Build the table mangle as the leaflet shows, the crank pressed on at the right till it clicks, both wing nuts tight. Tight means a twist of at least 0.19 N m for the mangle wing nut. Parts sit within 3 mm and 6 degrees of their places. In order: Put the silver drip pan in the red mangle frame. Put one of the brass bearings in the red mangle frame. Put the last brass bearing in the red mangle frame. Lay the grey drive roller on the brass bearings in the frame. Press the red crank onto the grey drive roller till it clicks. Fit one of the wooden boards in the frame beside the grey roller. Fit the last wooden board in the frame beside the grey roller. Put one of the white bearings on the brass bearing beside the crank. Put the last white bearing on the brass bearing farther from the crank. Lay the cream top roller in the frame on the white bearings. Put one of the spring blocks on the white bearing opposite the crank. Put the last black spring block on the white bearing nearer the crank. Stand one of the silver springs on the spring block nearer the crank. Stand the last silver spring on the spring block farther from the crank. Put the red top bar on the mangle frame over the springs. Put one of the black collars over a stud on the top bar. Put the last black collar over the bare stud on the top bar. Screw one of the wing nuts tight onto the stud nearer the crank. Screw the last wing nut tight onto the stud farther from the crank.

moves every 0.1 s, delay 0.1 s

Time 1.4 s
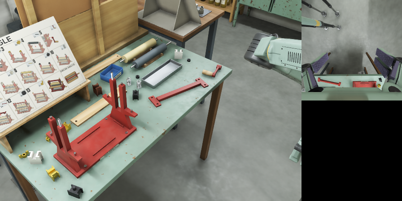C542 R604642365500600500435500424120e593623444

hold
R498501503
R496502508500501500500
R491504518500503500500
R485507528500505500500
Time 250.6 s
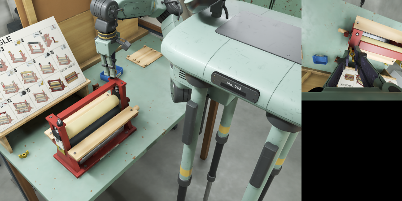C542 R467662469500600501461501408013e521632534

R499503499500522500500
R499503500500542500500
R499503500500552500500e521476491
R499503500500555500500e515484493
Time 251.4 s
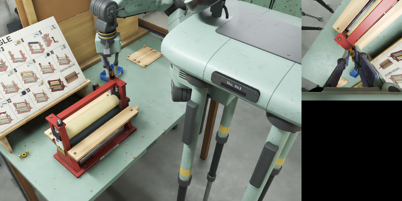C542 R467662469501600500401501512013e529623531

R499503500500554501500e501500499
R499503500501555501500e499502501
R498503500500554500500e499501501
R498503500500555500500e500500500
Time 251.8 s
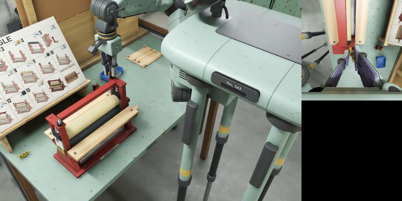C542 R467662469501600500437500578013e529623531

R499503500501556501500e499502501
R499503501501555501500e497505502
R499503501500555500500e500501500
R499503501500554500500e500501500
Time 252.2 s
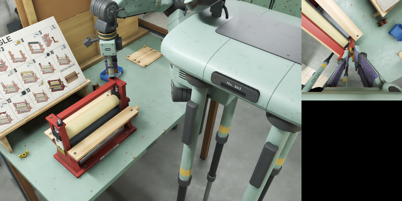C542 R467662469500600500511500599013e528624531

R499503501501555500500e502498499
R499503501501555500500e501499500
R499503501501555500500e499502502
R499503501501554500500e500501501
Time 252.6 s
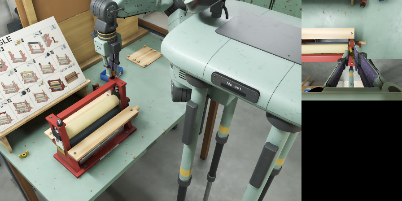C542 R467662469500600500578500562013e529623531

R500503501501556500500e501499500
R500503501501555500500e503497499
R500503501501555500500e508490495
R500503501501550500500
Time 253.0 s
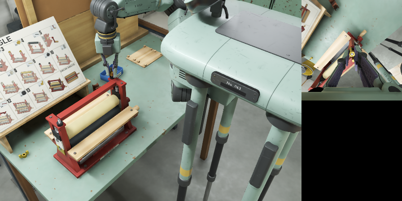C542 R467662469500600500599500487013e530621530

R500503501500532500500
hold
R500503500500503500500
hold
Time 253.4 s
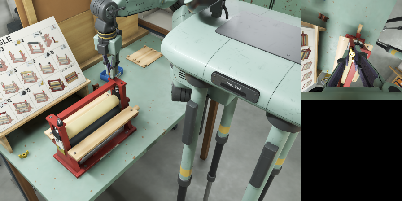C542 R467662469500600500592500460013e534617527

hold
R500502500
R500501500500500500531
hold
hold
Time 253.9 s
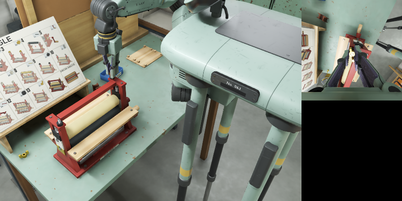C542 R467663469500600500592500460018e534617527

hold
hold
hold
hold
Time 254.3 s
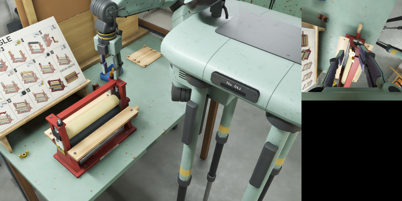C542 R467663469500600500592500460044e534617527

hold
R500500500500496500500
R500500500500477500500e486517510
R500500500500456500500
R500500501500446499500
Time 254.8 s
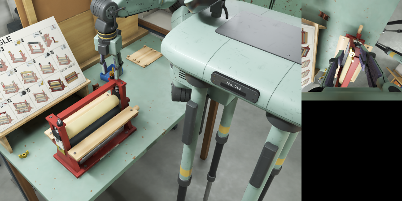C542 R467663469500600500598500481044e529623531

R500500500500443499500e468536514
R500500500500443500500e477525508
R499501500500444500500e492508502
R500500500501443500500e500498499
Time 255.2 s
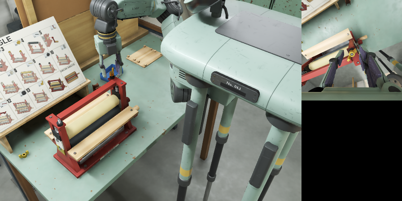C542 R467663469500600500580500560044e520633535

R500500499500444500500e499500500
R500500500500443500500e499501500
R500500500500443500500e501499500
R501500500500442500500e503497499
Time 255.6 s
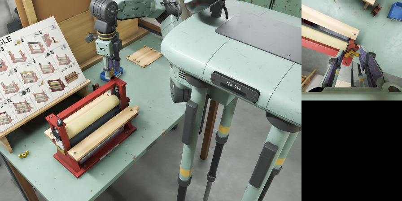C542 R467663469500600500509500600044e520633534

R501500500500443500500e499502501
R500500500500444500500e498503501
R499500500500443499500e500499500
R500500500500443499500e502497499
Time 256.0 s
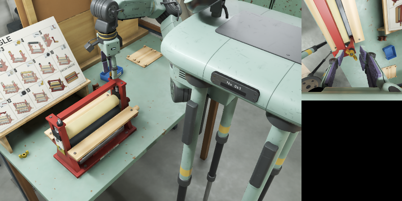C542 R467663469500600500432500573044e520633534

R500500500500444500500e500501500
R500500500500442500500e499502501
R500500500500443500500e500500500
R500500500500443499500e502498500
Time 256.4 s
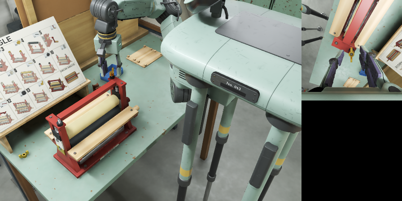C542 R467663469500600501400500499044e520633534

R500500500500443499500e502498500
R500500500500442500500e499502501
R500500500500443500500e499502501
R500500500500443500500e501499500
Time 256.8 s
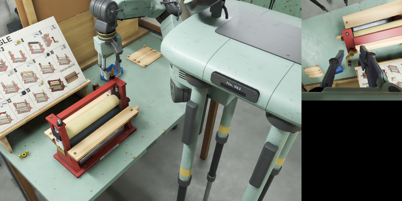C542 R467663469500600501433500425044e520634535

R500500500500443499500e503496499
R500500500500443499500e499501500
R500500500500442500500e495507502
R500500500499443500500e487515503
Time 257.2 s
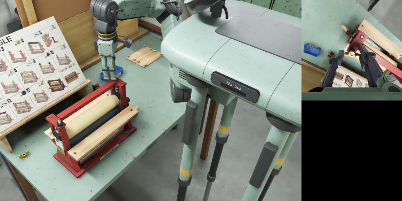C542 R467663469500600501510500401044e519634535

R500501500500446500500e489513503
R499501500500466500500
R500500500
hold
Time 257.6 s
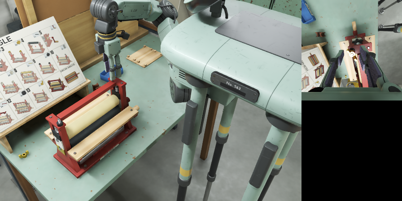C542 R467663469500600500566500425044e516639535

R500500500500500500460
R500500500500500500460
R500500500500500500460
R500500500500500500462
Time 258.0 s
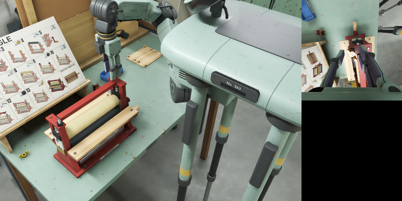C542 R467663469500600500566500425035e516639535

hold
hold
hold
hold
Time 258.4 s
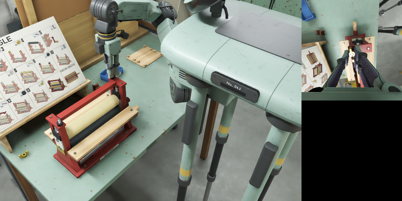C542 R467663469500600500566500425014e516639535

hold
hold
R500500500500504500500
R500500500500522500500e515482496
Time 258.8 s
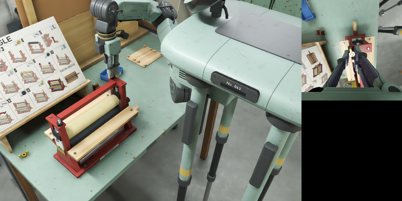C542 R467663469500600500566500425013e516638535

R500500500500542500500
R500500500500552500500
R500500500500553500500
R500500500500553500500e517478490
